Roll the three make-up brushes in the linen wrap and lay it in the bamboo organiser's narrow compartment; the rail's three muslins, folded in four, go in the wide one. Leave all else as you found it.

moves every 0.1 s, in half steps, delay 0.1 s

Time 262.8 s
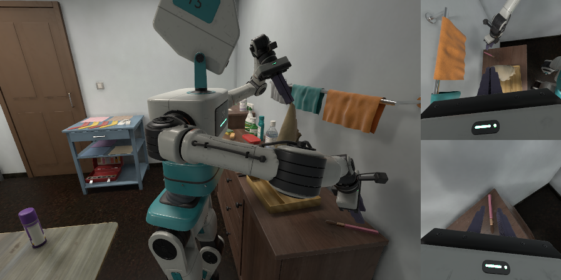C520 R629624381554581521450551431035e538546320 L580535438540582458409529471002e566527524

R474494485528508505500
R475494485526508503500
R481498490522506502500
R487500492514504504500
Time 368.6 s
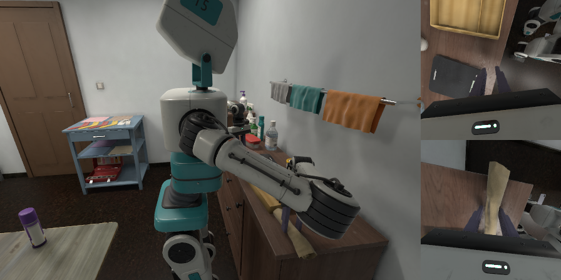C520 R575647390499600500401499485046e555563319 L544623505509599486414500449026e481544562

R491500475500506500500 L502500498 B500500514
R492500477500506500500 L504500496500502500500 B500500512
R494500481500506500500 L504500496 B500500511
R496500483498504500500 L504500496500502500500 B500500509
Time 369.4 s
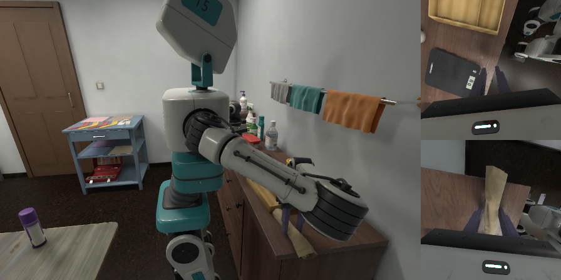C520 R574647387500600500401500486046e555562317 L541623507509599486416500446026e476545562

R498500496 L506500497500502500500
R498500496500502502500
L500500498
R500500498 L500500498
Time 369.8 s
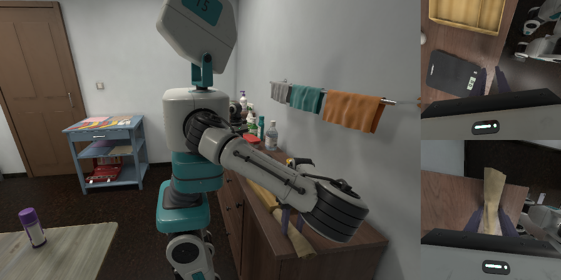C520 R574647387499600500401499488046e555562316 L541623507509599486415500447026e477545562

hold
hold
hold
hold
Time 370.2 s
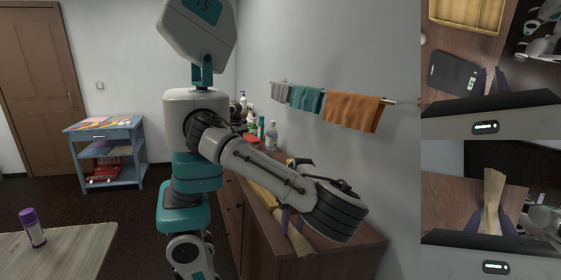C520 R574647386499600500401499488046e555562316 L541623507509599486415500447026e477545562

hold
hold
hold
hold
R498502500500500498497
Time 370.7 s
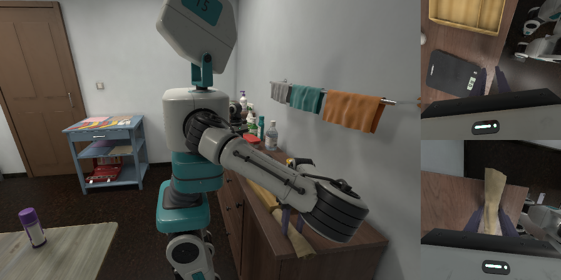C520 R574647386499600500401499488046e555562316 L541623507509599486415500447026e477545562

R498504500500500498496
R498502500
R500500500500500500497
hold
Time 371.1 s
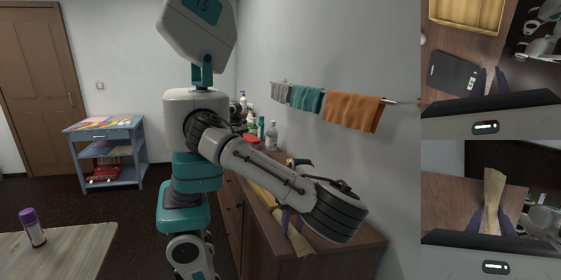C520 R574647386500600500401500488039e555562316 L541623507509599486415500447026e477545562

R500500500500500500497
hold
R500500502500500500497
hold
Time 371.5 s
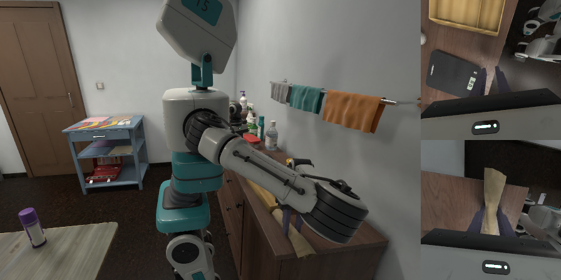C520 R574647386500600500401500487033e555562316 L541623507509599486415500447026e477545562

R500500500500500500497
hold
R500500500500500500497
hold
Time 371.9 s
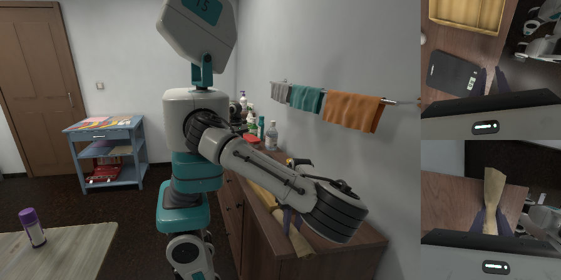C520 R574647386500600500401500487027e555562316 L541623507509599486415500447026e477545562

R500500500500500500497
hold
hold
hold
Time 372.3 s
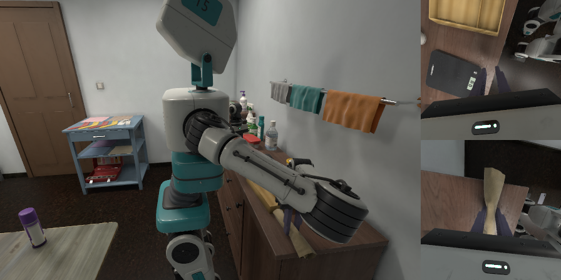C520 R574647387500600500401500487026e555562316 L541623507509599486415500447026e477545562

hold
hold
R502484500
R504464500
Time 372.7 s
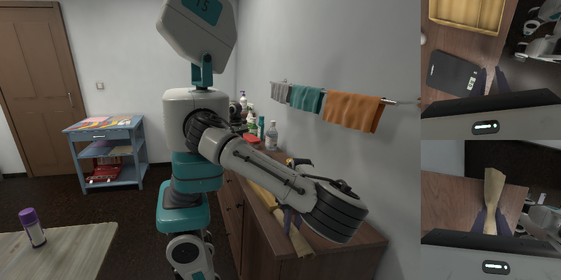C520 R574646386500600500401500488026e555562316 L541623507509599486415500447026e477545562

R510448501
R514442504
R517440510
R518444518
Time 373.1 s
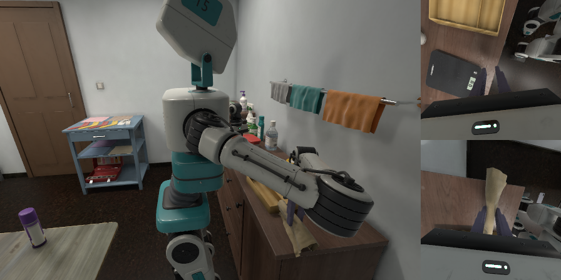C520 R577633387500600500401500488026e556557316 L541623507509599486415500447026e477545562

R519456532
R519470544500498500500
R512484554500496500500
R507492561500496500500
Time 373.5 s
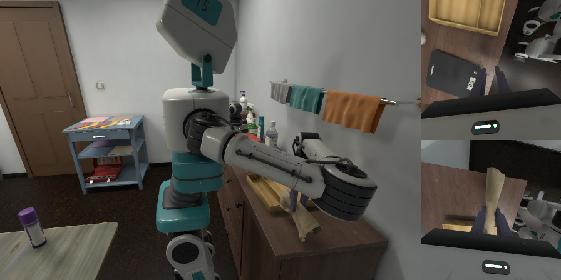C520 R580626397500600500401500486026e563555324 L541623507509599486415500447026e477545562

R503496563500496500500
R501498563500496498500
R501498563500496498500
R501498564500496500500e524500559
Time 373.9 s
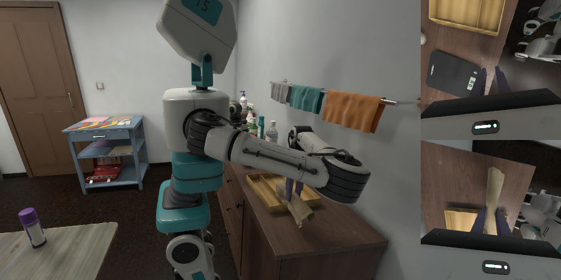C520 R581626411500600499401500483026e569557337 L541623507509599486415500447026e477545562

R501498564502496500500e521494561
R501500563502496500500e517498560
R503500563
R503500563
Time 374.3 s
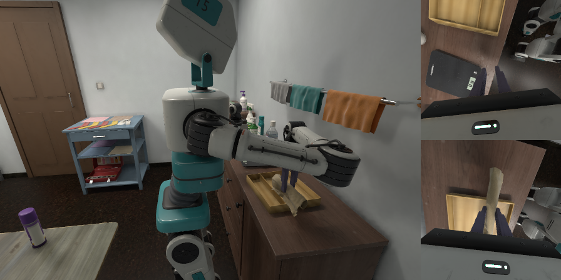C520 R581625425499600500402499480026e573556351 L541623507509599486415500447026e477545562

R505502563500498498500
R505504563
R503504563
R499506560
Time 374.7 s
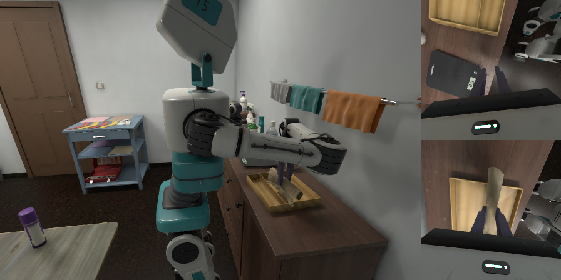C520 R582626439500600499402500480025e575557365 L541623507509599486415500447026e477545562

R494518556502500500497
R488532549
R475538527
R471530509500500498497
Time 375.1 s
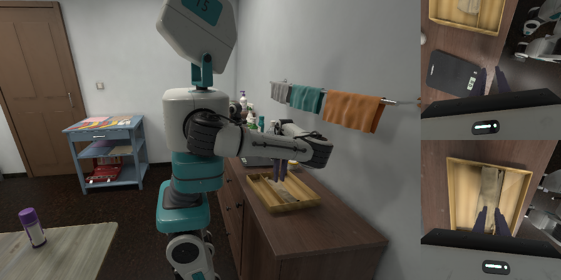C520 R579632449499600500402499480022e573560375 L541623507509599486415500447026e477545562

R484514500
R496502500502500500497
hold
R502500500500500500497
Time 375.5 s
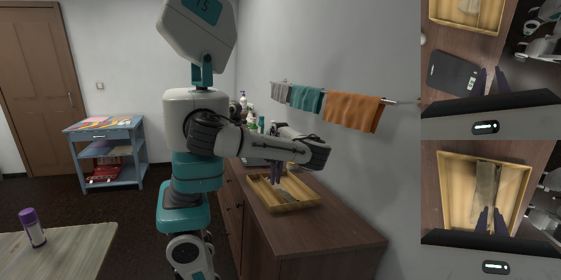C520 R577634449500600500402500480016e573561374 L541623507509599486415500447026e477545562

hold
R500500500500500500497
hold
R500500500500500500497
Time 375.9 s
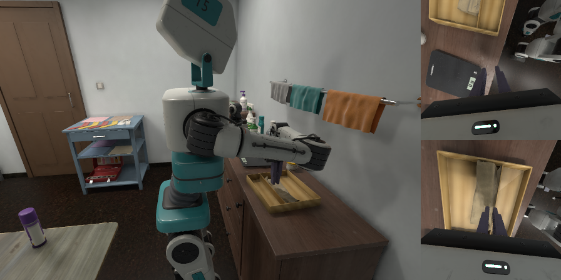C520 R577634449500600500402500480010e573561374 L541623507509599486415500447026e477545562

hold
hold
R503496492502500500500 L509500491500502500500
R506490483506500501505 L521500476498506500500
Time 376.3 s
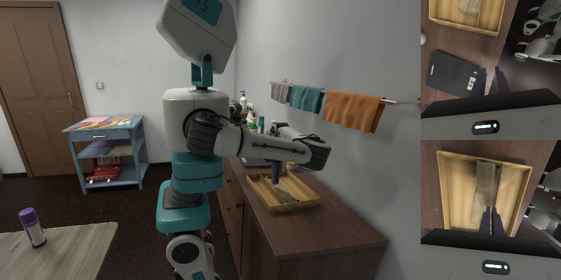C520 R577634449500600500402500480005e573561373 L542623506509599486415500448026e478546562

R509486473510500501500 L532500463498510502500
R512484467510500501510 L539502454498514502500
R514488463512500501500 L544502451496514502500
R514490463512500503512 L544502453496514502500
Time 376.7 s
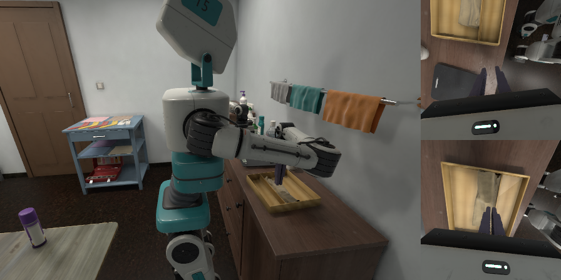C520 R580631442500600509402501480015e574561361 L550623496506598483410498456026e493550561

R514496461512500503500 L542504452498514502500
R516500462512500501500 L542504450498514500497
R518502462512500501500 L542504450496512500500
R518504464512500503503 L542506450496512500496
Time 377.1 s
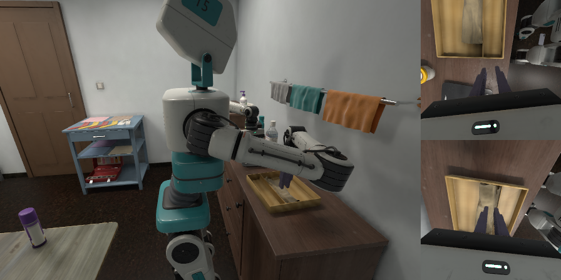C520 R583630433498598518402502480017e571562347 L560624485503598480406496465026e509554556

R515504472512500503500 L542508450498512498500e559506472
R510504481508500501500 L542510450498510498500e556508470
R505504489 L542512450496508498500
L540516452496508496500
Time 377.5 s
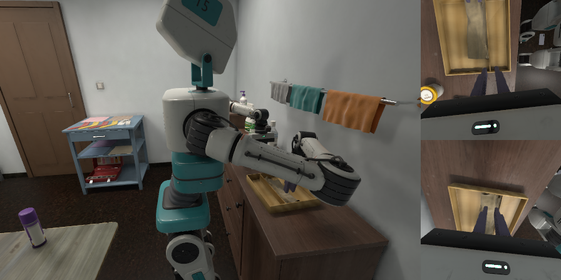C520 R586631428497597524402502480020e569563340 L569626474502597478404496473022e522557549

L540518452498508496500
L540518452498508498497
L532516461498506498497
L521512474498504496497
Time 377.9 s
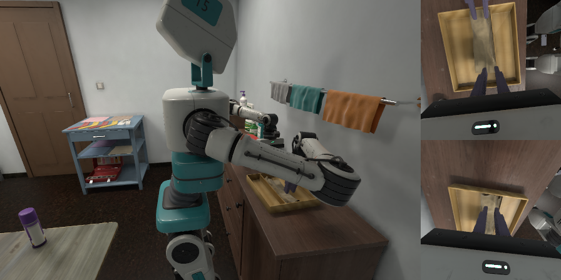C520 R586631428497597524402502480020e569563340 L577630464502597477402497479022e531560540

L512506485498502498497
hold
hold
hold
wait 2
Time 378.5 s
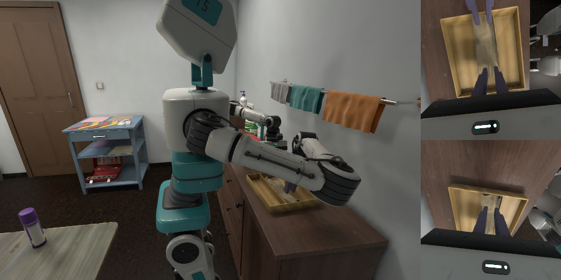C520 R586631428497597524402502480020e569563340 L579631462503597476402498480019e532561539

R505502509504500500500 L508502505498500500500
R510504519506500501500 L515506508496500500500
R513508526508500501500 L521508510492500499500
R515512528512500501500 L521512512490500499500
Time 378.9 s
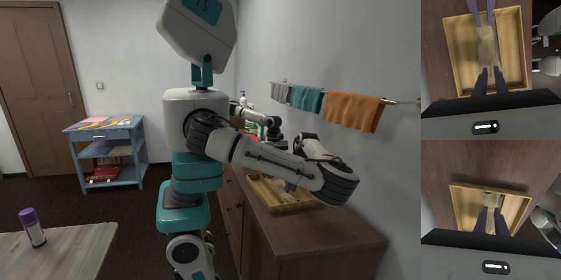C520 R588632432497596528402502480020e569564341 L582632464503596473402498480019e532562540

R515516528512500501500 L521514512490500497500
R515518528510500501500 L523516511490500497500
R513520526508500501500 L521520506492500499500
R511522523 L517522506494500499500
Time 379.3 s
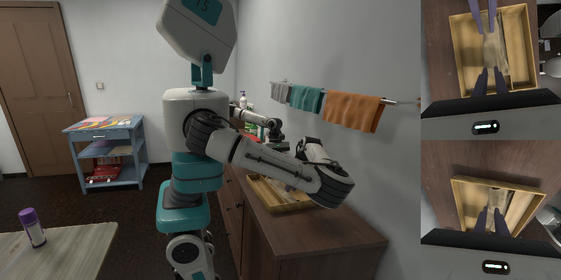C520 R591636438495594535402502480020e569568344 L586636466504594466402497480019e530564541

R510524521 L516526504
R508526519 L511526505
R507520513 L508520503
R503514506 L504514500
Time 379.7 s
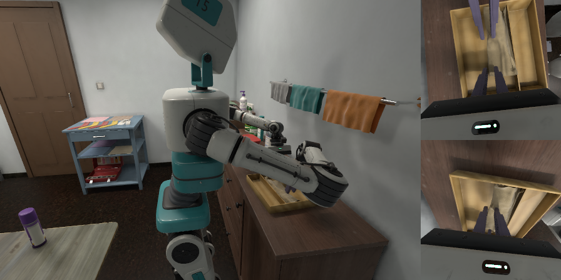C520 R593641442495594535402502480020e569570349 L589641467504593465402497481019e530567539

R502506504 L502508500
hold
hold
hold
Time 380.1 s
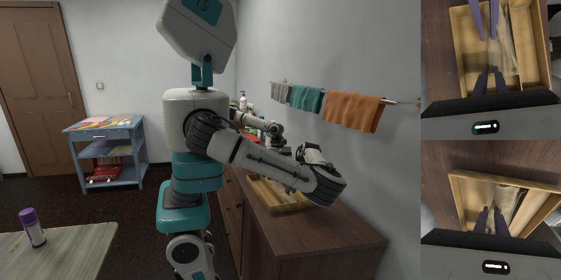C520 R593642443495593535402503480020e569571349 L589642467504593465402497480019e530567539

hold
R500502498 L500502500
R500508500 L500506500
R500512500 L500510500
R500510500 L500512500
R500510500 L500510500
